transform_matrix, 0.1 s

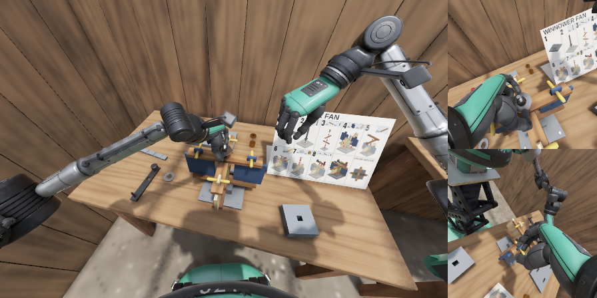R 399 -199 335, 0 0 -100, -23 97 0, 11, tips 15 34 124, 24 60 125, 7 60 125, -10 40 66, -21 39 60. L 455 -32 229, -9 -33 -94, -96 27 0, 26, tips 17 -19 107, 17 -75 108, 7 -45 64, -10 -43 57, -21 -42 52. Base. Head -3 41. Camera 123 -5 591, 68 -4 -73, -6 -100 1
right matrix: -0.974 -0.227 -0.003 0.399 -0.227 0.974 -0.001 -0.199 0.003 0.000 -1.000 0.335; gripper: 0.011; thumb: 0.015 0.034 0.124; index: 0.024 0.060 0.125; middle: 0.007 0.060 0.125; ring: -0.010 0.040 0.066; little: -0.021 0.039 0.060
left matrix: -0.259 -0.961 -0.092 0.455 -0.903 0.275 -0.330 -0.032 0.343 -0.002 -0.939 0.229; gripper: 0.026; thumb: 0.017 -0.019 0.107; index: 0.017 -0.075 0.108; middle: 0.007 -0.045 0.064; ring: -0.010 -0.043 0.057; little: -0.021 -0.042 0.052
base: 0.000 0.000 0.000
head: -0.059 0.724

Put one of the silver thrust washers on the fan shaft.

right matrix: -0.974 -0.227 -0.003 0.399 -0.227 0.974 -0.001 -0.199 0.003 -0.001 -1.000 0.335; thumb: 0.015 0.033 0.124; little: -0.021 0.038 0.060
left matrix: -0.255 -0.962 -0.103 0.455 -0.891 0.275 -0.362 -0.032 0.377 -0.001 -0.926 0.216; gripper: 0.011; thumb: 0.017 -0.022 0.106; index: 0.017 -0.072 0.107; little: -0.021 -0.041 0.051
